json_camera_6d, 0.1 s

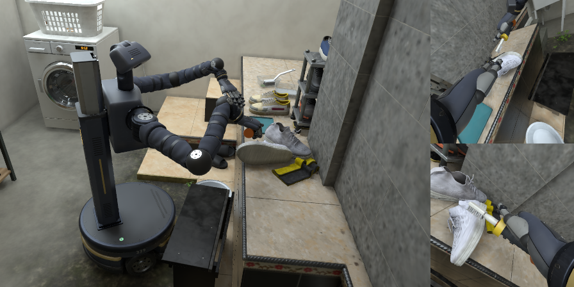R 172 -16 1430, 15 85 50, 99 -13 -7, 0, tips 65 96 78, 21 43 89, 5 38 83, -11 38 78, -29 43 69. L 54 -199 1670, -7 93 35, -66 -31 69, 30, tips 55 -104 75, 27 -143 97, 4 -153 102, -18 -145 98, -40 -123 85. Base. Camera 1564, 6 -85 -53
{"right": {"position": [0.172, -0.016, 1.430], "rotation": [-0.005, -0.503, 0.864, 0.989, -0.132, -0.071], "gripper": 0.000, "thumb": [0.065, 0.096, 0.078], "index": [0.021, 0.043, 0.089], "middle": [0.005, 0.038, 0.083], "ring": [-0.011, 0.038, 0.078], "little": [-0.029, 0.043, 0.069]}, "left": {"position": [0.054, -0.199, 1.670], "rotation": [-0.748, 0.180, -0.639, -0.659, -0.310, 0.685], "gripper": 0.030, "thumb": [0.055, -0.104, 0.075], "index": [0.027, -0.143, 0.097], "middle": [0.004, -0.153, 0.102], "ring": [-0.018, -0.145, 0.098], "little": [-0.040, -0.123, 0.085]}, "base": [0.000, 0.000, 0.000]}

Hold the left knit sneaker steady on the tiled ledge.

{"right": {"position": [0.172, -0.016, 1.430], "rotation": [-0.005, -0.503, 0.865, 0.989, -0.132, -0.071], "gripper": 0.000, "thumb": [0.064, 0.095, 0.080], "index": [0.021, 0.042, 0.082], "middle": [0.005, 0.038, 0.076], "ring": [-0.011, 0.037, 0.073], "little": [-0.029, 0.042, 0.067]}, "left": {"position": [0.054, -0.199, 1.670], "rotation": [-0.748, 0.180, -0.639, -0.659, -0.310, 0.685], "gripper": 0.030, "thumb": [0.056, -0.104, 0.075], "index": [0.027, -0.143, 0.097], "middle": [0.004, -0.152, 0.103], "ring": [-0.018, -0.145, 0.098], "little": [-0.040, -0.123, 0.085]}, "base": [0.006, 0.000, -0.026]}
